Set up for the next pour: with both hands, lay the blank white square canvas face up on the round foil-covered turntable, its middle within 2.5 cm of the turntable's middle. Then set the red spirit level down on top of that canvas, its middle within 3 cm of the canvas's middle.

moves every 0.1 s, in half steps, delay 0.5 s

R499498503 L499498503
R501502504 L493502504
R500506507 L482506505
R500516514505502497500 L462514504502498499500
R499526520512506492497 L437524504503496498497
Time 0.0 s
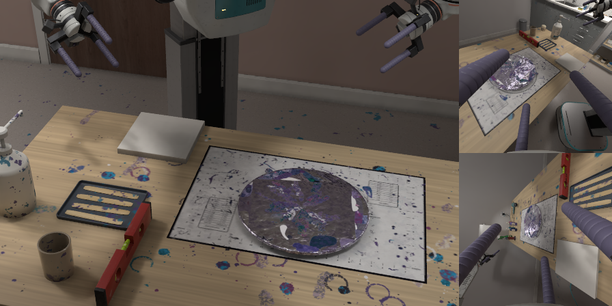C535 R426689614562544435421533448116e453592678 L596684628420539454441466574116e620622745

R500534524515508490500 L420534506505496497500
R499540527519510489490 L409540508507496496490
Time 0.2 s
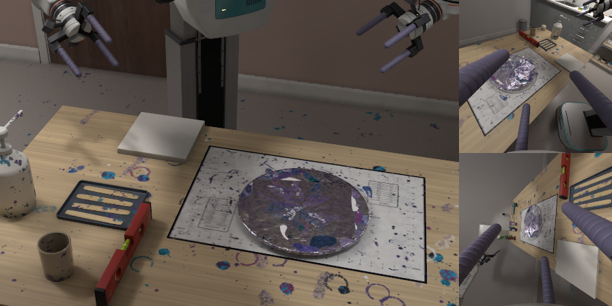C535 R426689614562544435421533448116e453592678 L595684628420539454441466573116e620622745

R500542529523512487500e504520466 L406540508507494496500
R501542531523510487489e503522464 L406542508507494496489
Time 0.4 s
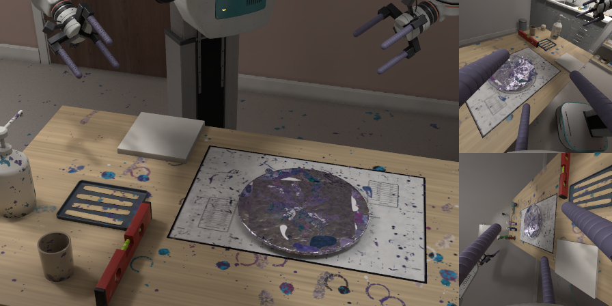C535 R426690615562544435421534448116e452592678 L593685628420539454441466573116e620621745

R501542531521510488500e498522468 L406542508507494496500
R503542529521510488488e496522469 L408540506506494494488
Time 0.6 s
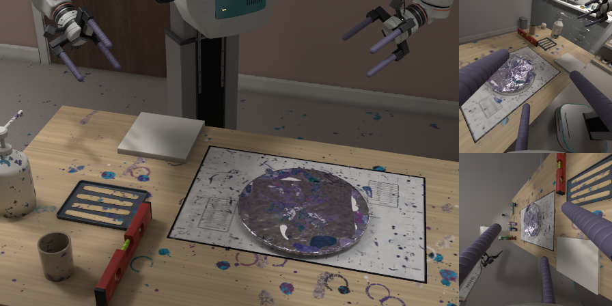C535 R426694617561545435421539452116e451593676 L585689628421541453440466572116e618619744

R504540531522510486500e495524467 L406540508507494496500
R504542531522512486489e495526467 L406542508507494496489
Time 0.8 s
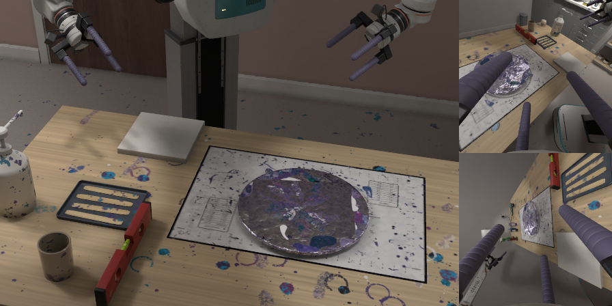C535 R426699620561548437421546459106e451594674 L574693628423543453438465570106e615617743

R504542531521512488500e493526468 L406542508507494496500
R505542533521510488492e493526468 L407542509505494497492
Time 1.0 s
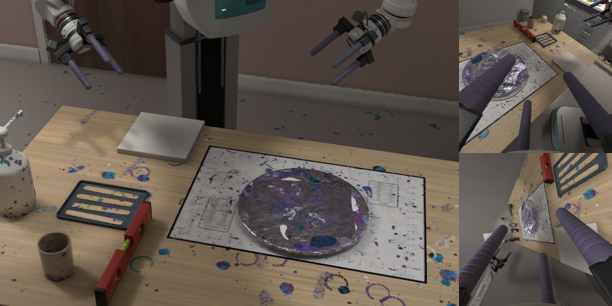C535 R426704623561550438422553467095e451597670 L564698628425546453435464567095e611615741

R507542532523510487500e490528468 L409542508505492497500
R507542532523510487495e490530468 L409542508507492496495e469518458
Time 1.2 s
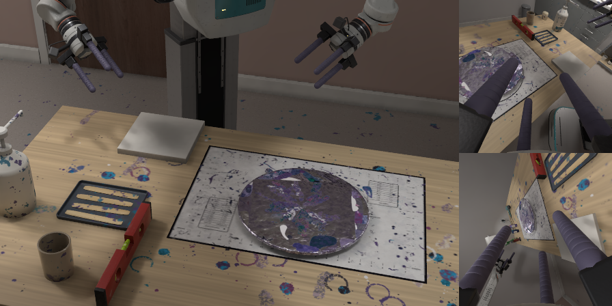C535 R426709626561552440424560475083e450599667 L553703629427549452433464565083e607613739

R507542532521510488500e489532466 L408542506507494496500
R507544532523510487500e488536467 L408546506507494496500
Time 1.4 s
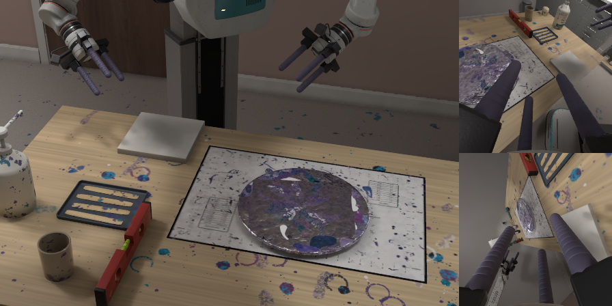C535 R426714629561554442426566484071e449602664 L542708629429551452431463562071e604613736

R507534524517508489500e489530473 L428536507505496497500
R506520516510506493500e496520483 L457522507503498498500
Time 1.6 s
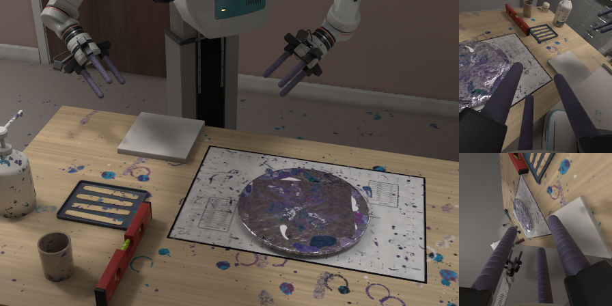C535 R427719632561556444429570492063e447604660 L532713629431553451429462560063e601614732

R505512511508504497500 L475512505
R504510509506502498500 L475510505500498500500
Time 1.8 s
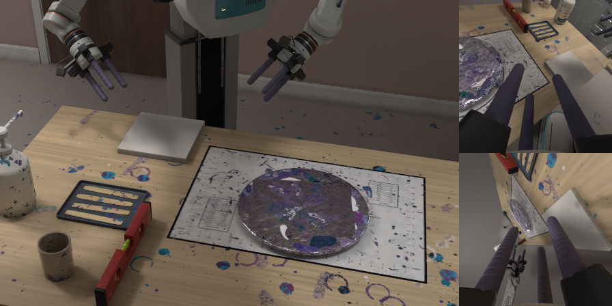C535 R428724636562558446432574501058e446607657 L521718629433556451427462557058e598616727

R503510508505502497500 L473512506e553578482
R501512509507504496500 L476514504502498499500e564596484
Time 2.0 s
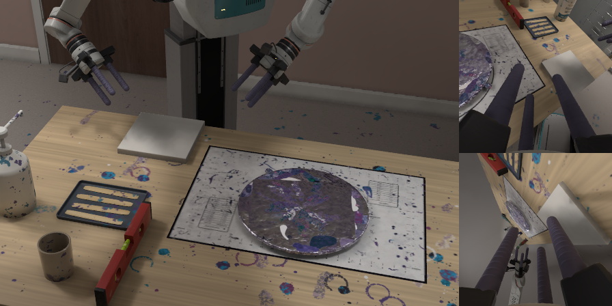C535 R428729639563559449436576510058e444611654 L511723630435558451425462554058e596620722

R502512511507504496500 L479514502502498499500e540580485
R503518512508504494500 L466522506502496499500e513572477
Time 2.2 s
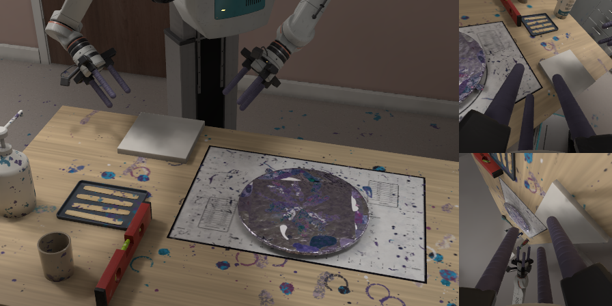C535 R429731640563559449438577514058e443613652 L507726630436559452424462553058e596623720

R503530515514506493500 L445538508503496498500e493580464
R506538516516508492500 L433550504505494497500
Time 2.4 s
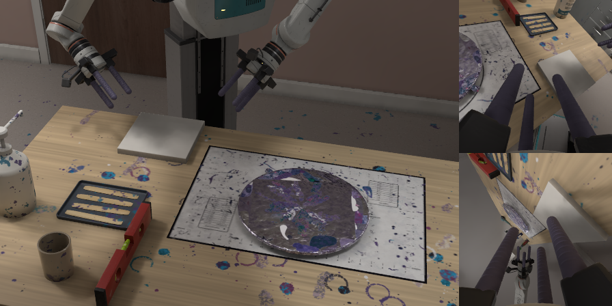C535 R429732641563560450439578516058e443615651 L504727630436560451424462553058e598627718

R506540516513508491500 L437558504505494497500
R506536516512506492500 L448556506
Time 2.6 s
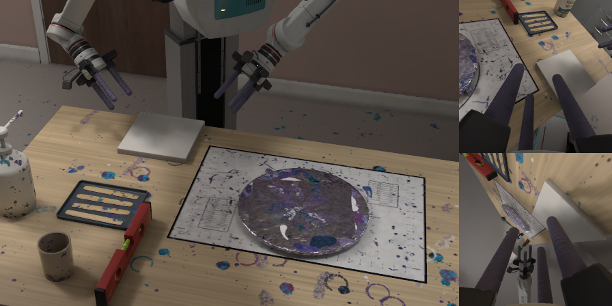C535 R429734641563560451441578520058e442616650 L502729630437560451423461552058e606638716

R506524513 L464540507
R506514508 L482524505500498500500
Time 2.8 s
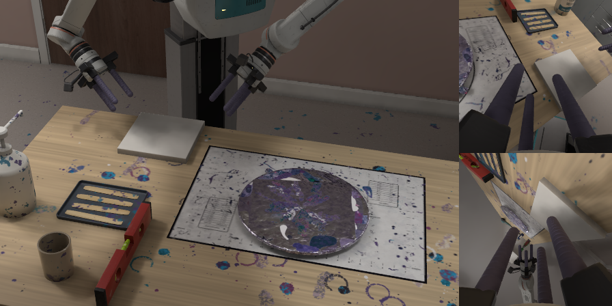C535 R430736642564560452443579524058e441618649 L497732631438561451423462550058e607645714

L492508506
L498500504
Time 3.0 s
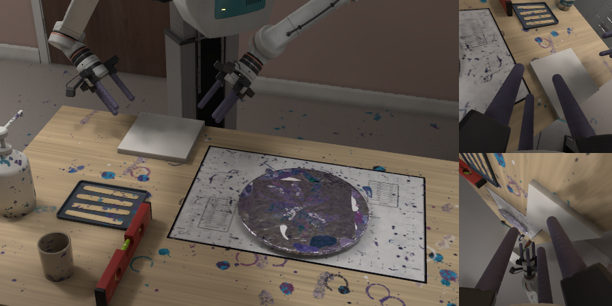C535 R430741644564561454447579531058e439621646 L490738630440563452421461548058e605655709

R499498503
hold
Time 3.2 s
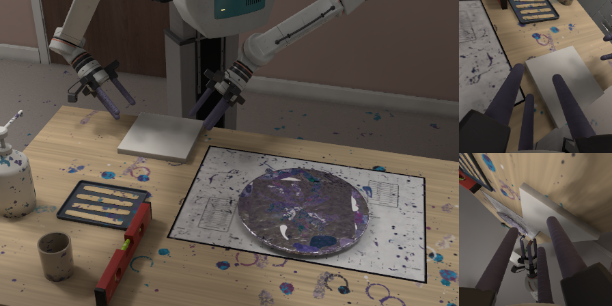C535 R431745645565561455450579535058e437625644 L484745631441564452420462547058e602663706

R499498503 L501498502
hold
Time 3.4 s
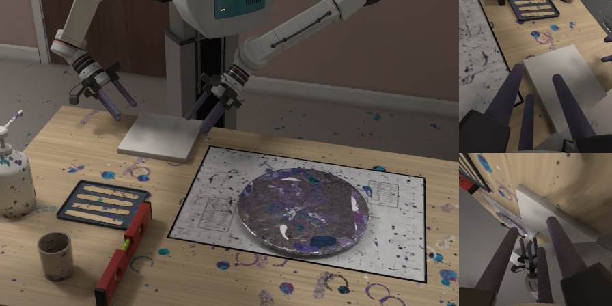C535 R431747646565561455450579535058e435626643 L483747631441564451420462546058e600667705

R501496504
hold
R501496504
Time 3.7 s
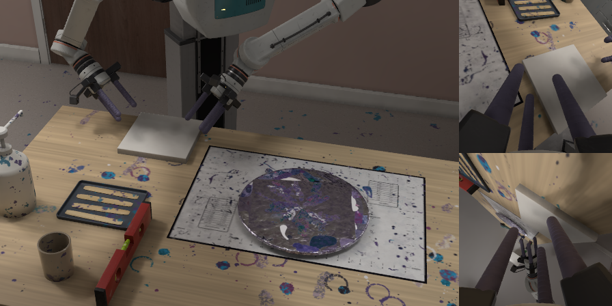C535 R431747646565561455449579535058e435626643 L482747631441564451420462546058e600667704

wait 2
R501500502 L499500503
R507514500 L498514504
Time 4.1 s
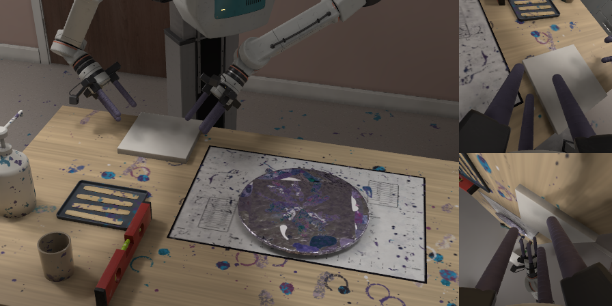C535 R431747646565561455449579535058e435626643 L482747631441564451420462546058e600667704

R514528500 L494528506
R516536499e496532483 L490536507
R513536498 L488536508
R512526499 L488526508
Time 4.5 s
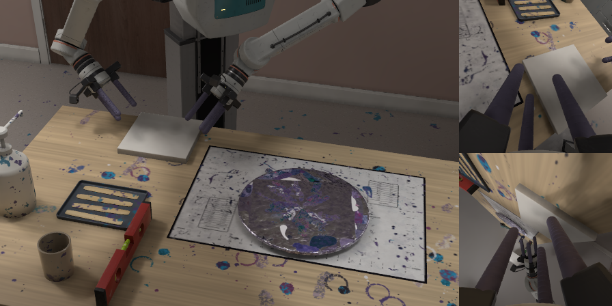C535 R431746646565561455449579535058e435626644 L482747631441564451420462546058e600667704

R513512501 L487514506
R513504501 L487504506
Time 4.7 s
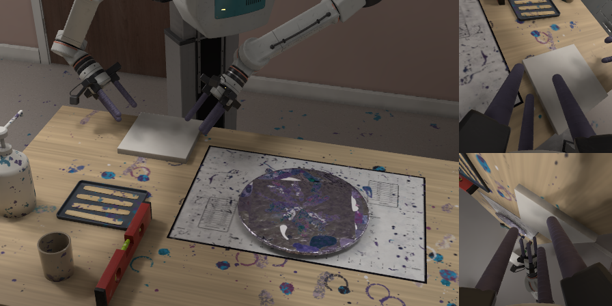C535 R432748646565561455449579535058e435627643 L482748631441564451420462546058e600668704

R512500499 L490500507
R512498499 L492498506
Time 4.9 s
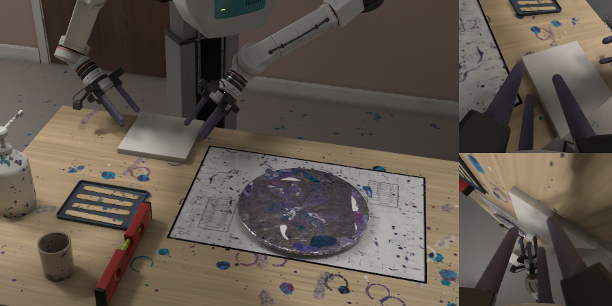C535 R433752645565561455449579535058e434631641 L481752631441564451420461546058e599673704

R510498501 L492498503
R510498501 L489498505
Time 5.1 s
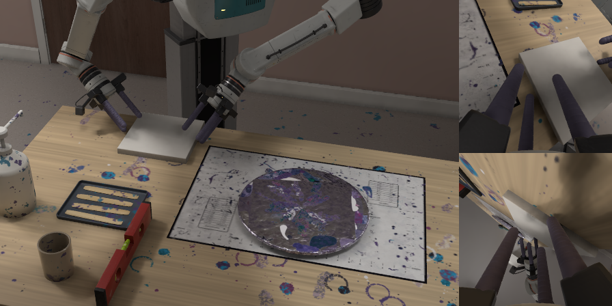C535 R435756645565561455449579535058e433633640 L480756632441564451420461546058e598676703

R512498499 L487498506
R513498498 L486498507
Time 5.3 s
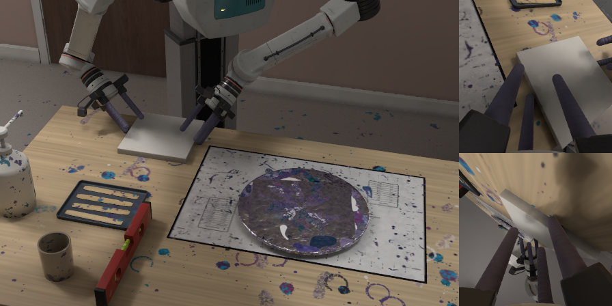C535 R436756645565561455449579535058e433634640 L478757632441564451420462546058e597678703

R516498499501500497500 L483498507
R516498499 L483498507
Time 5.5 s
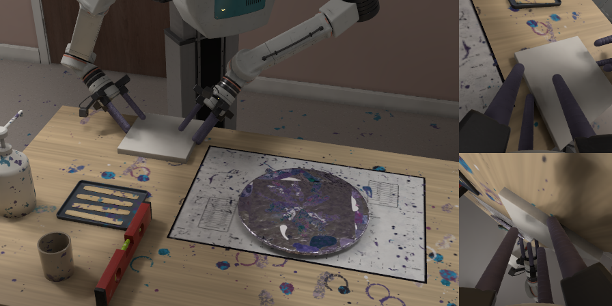C535 R437756645565561455449579535058e434633640 L478757632441564451420462546058e597678703

R516498499 L483498507
L483498507
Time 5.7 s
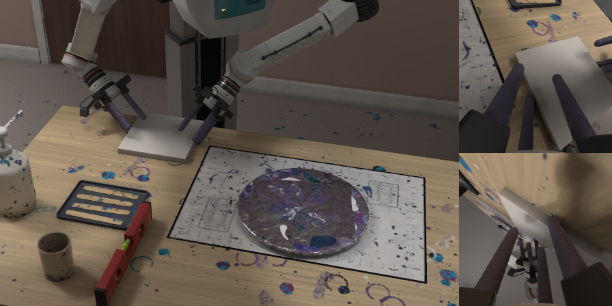C535 R438756645564562455449578535059e435633640 L477757632442565451420462546058e597678702

R513500498 L484500508
R513498498 L486500507
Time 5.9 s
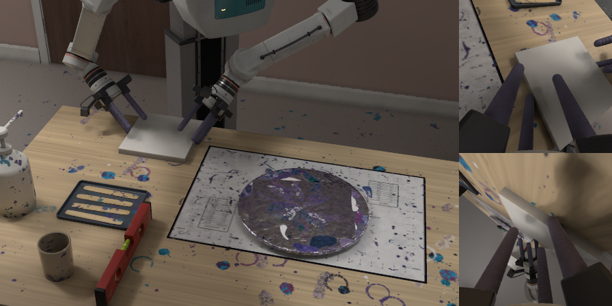C535 R438756644564563455448578535059e436633640 L477757632442565451419463546058e596678702

hold
hold
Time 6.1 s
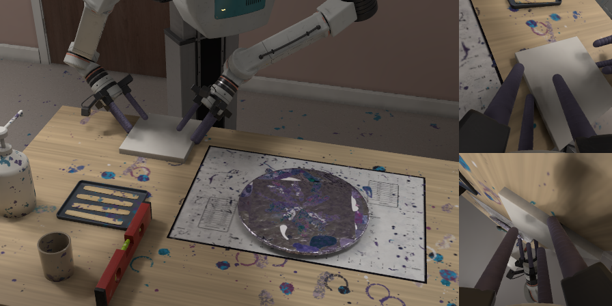C535 R439756644563563456448577536059e438632640 L476757632443565451419463546059e595678702

hold
R507496500 L490496507
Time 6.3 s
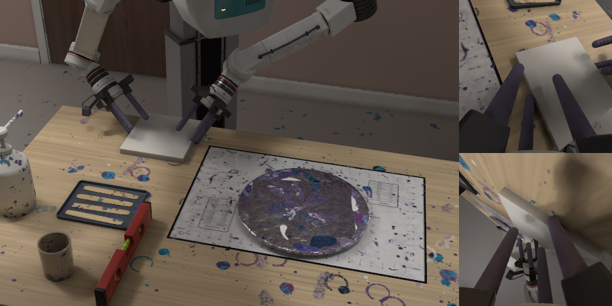C535 R439756644563563456448577536059e438632640 L476757632443565451419464546059e595677702

R507490500 L492492506
R507478500 L492478506
